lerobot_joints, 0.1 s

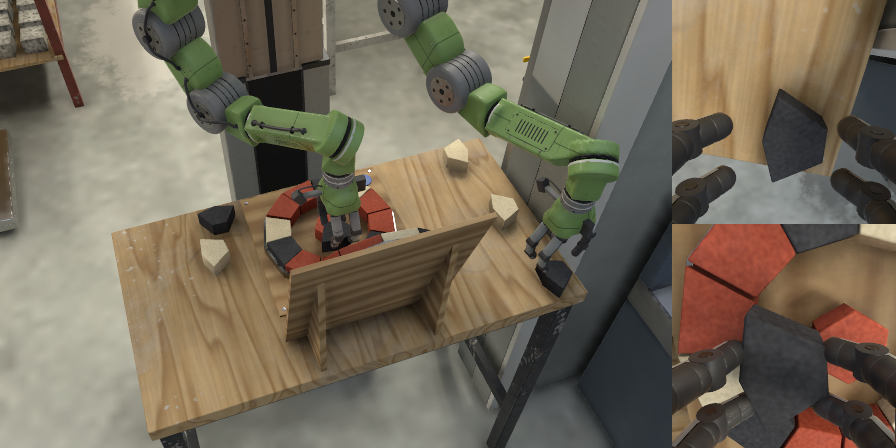R joints -34 -14 39 86 123 144 -24, 382 2 88, 0 -1 -100, -100 -1 0, 43, tips 19 -29 146, 18 30 146, -18 25 145, -18 -26 146. L joints 21 31 11 58 136 126 35, 577 384 85, -1 -1 -100, -17 98 -1, 61, tips 18 39 147, 18 -39 147, -18 -39 147, -18 38 146. Torso joints 829. Base. Camera 1208 -290 1161, -60 21 -77, 33 94 0
{"right_j1.pos": -33.6, "right_j2.pos": -14.2, "right_j3.pos": 38.7, "right_j4.pos": 86.5, "right_j5.pos": 122.5, "right_j6.pos": 144.3, "right_j7.pos": -24.0, "right_grip.pos": 34, "right_thumb_x.pos": 18.8, "right_thumb_y.pos": -29.3, "right_thumb_z.pos": 146.2, "right_index_x.pos": 18.4, "right_index_y.pos": 30.1, "right_index_z.pos": 146.4, "right_middle_x.pos": -18.4, "right_middle_y.pos": 25.1, "right_middle_z.pos": 145.4, "right_ring_x.pos": -18.4, "right_ring_y.pos": -25.8, "right_ring_z.pos": 145.8, "left_j1.pos": 20.6, "left_j2.pos": 30.6, "left_j3.pos": 11.4, "left_j4.pos": 58.3, "left_j5.pos": 135.8, "left_j6.pos": 126.0, "left_j7.pos": 35.0, "left_grip.pos": 49, "left_thumb_x.pos": 18.4, "left_thumb_y.pos": 38.8, "left_thumb_z.pos": 146.7, "left_index_x.pos": 18.4, "left_index_y.pos": -38.5, "left_index_z.pos": 146.7, "left_middle_x.pos": -18.4, "left_middle_y.pos": -38.5, "left_middle_z.pos": 146.6, "left_ring_x.pos": -18.4, "left_ring_y.pos": 38.5, "left_ring_z.pos": 146.5, "t1.pos": 829.1, "forward.pos": 0.0, "left.pos": 0.0, "turn_left.pos": 0.0}

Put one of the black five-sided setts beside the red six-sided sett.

{"right_j1.pos": -33.7, "right_j2.pos": -14.3, "right_j3.pos": 38.7, "right_j4.pos": 86.7, "right_j5.pos": 122.9, "right_j6.pos": 144.3, "right_j7.pos": -23.8, "right_grip.pos": 23, "right_thumb_x.pos": 17.9, "right_thumb_y.pos": -8.8, "right_thumb_z.pos": 139.9, "right_index_x.pos": 18.4, "right_index_y.pos": -1.9, "right_index_z.pos": 134.4, "right_middle_x.pos": -18.4, "right_middle_y.pos": 1.8, "right_middle_z.pos": 137.4, "right_ring_x.pos": -18.4, "right_ring_y.pos": -1.2, "right_ring_z.pos": 136.8, "left_j1.pos": 21.2, "left_j2.pos": 34.6, "left_j3.pos": 9.4, "left_j4.pos": 54.6, "left_j5.pos": 138.0, "left_j6.pos": 121.7, "left_j7.pos": 33.9, "left_grip.pos": 49, "left_thumb_x.pos": 18.4, "left_thumb_y.pos": 39.3, "left_thumb_z.pos": 146.7, "left_index_x.pos": 18.4, "left_index_y.pos": -39.2, "left_index_z.pos": 146.7, "left_middle_x.pos": -18.4, "left_middle_y.pos": -39.1, "left_middle_z.pos": 146.6, "left_ring_x.pos": -18.4, "left_ring_y.pos": 39.1, "left_ring_z.pos": 146.5, "t1.pos": 829.1, "forward.pos": 0.1, "left.pos": 0.0, "turn_left.pos": 0.0}
